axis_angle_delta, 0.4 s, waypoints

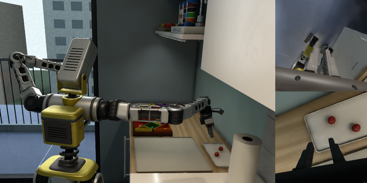R 312 -741 88, 2 -29 -96, -100 -10 1, 36. L 321 159 220, 0 0 -100, 42 -91 0, 14. Base. Camera -997 -528 697, 95 17 -27, 19 -98 2

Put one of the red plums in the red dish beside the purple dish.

right position: -3.5 -6.1 -2.3; rotation: -0.90 -0.16 -0.41 3.1
base: 0.0 0.0 0.0
